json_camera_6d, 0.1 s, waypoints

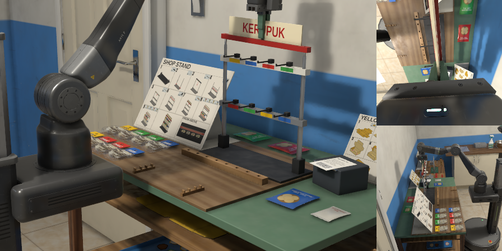R 233 -284 1809, -1 96 28, 78 -16 61, 4. Base. Camera 617, 1 -97 -26
{"arm": {"position": [0.233, -0.284, 1.809], "rotation": [-0.628, -0.225, 0.745, 0.778, -0.163, 0.607], "gripper": 0.004}, "base": [0.000, 0.000, 0.000]}

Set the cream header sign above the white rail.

{"arm": {"position": [0.233, -0.279, 1.811], "rotation": [-0.629, -0.206, 0.750, 0.778, -0.160, 0.608], "gripper": 0.004}, "base": [0.000, 0.000, 0.000]}
